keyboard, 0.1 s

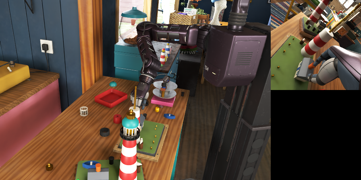R 51 541 922, -1 100 -3, -51 -3 -86, 13, tips 12 21 104, 13 57 105, 5 36 62, -8 34 55, -18 33 50. Base. Camera 652, 2 44 90, 100 -5 0

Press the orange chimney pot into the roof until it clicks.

> a3 r7 w2 e1 z4
